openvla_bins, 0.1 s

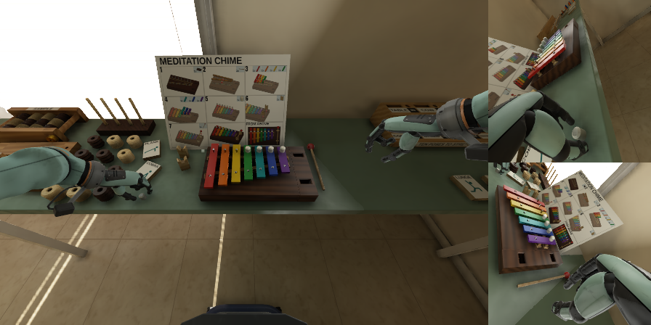R 303 -22 386, 0 64 77, -57 -63 53, 13, tips 13 21 105, 13 57 106, 5 37 62. L -297 92 490, 0 64 77, -87 38 -32, 17, tips 13 -19 105, 13 -60 106, 5 -37 62. Base. Head 0 34. Camera 1234, 0 -64 -77

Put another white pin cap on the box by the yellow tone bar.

128 128 128 128 128 128 43 128 128 128 128 128 128 128 128 128 128 128 129 127 129 128 54 128 128 128 128 128 128 128 128 128 128 128 128 128 128
